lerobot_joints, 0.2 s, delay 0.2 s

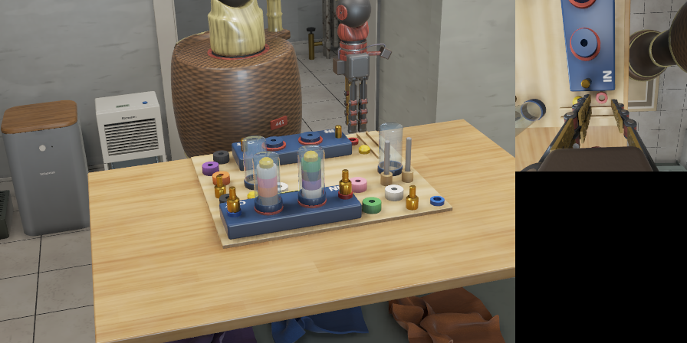R joints 1 13 35 103 -3 30 116, 509 -30 71, 1 -1 -100, -91 42 -1, 42. Torso joints 291. Base. Camera 1724 -1244 769, -72 54 -44, 62 78 -6
{"j1.pos": 1.0, "j2.pos": 12.7, "j3.pos": 34.6, "j4.pos": 102.8, "j5.pos": -2.7, "j6.pos": 29.8, "j7.pos": 116.3, "grip.pos": 32, "t1.pos": 290.6, "forward.pos": 0.0, "left.pos": 0.0, "turn_left.pos": 0.0}

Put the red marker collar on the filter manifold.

{"j1.pos": 1.1, "j2.pos": 15.9, "j3.pos": 36.7, "j4.pos": 101.6, "j5.pos": -3.0, "j6.pos": 25.6, "j7.pos": 115.6, "grip.pos": 32, "t1.pos": 290.6, "forward.pos": 0.1, "left.pos": 0.0, "turn_left.pos": 0.0}
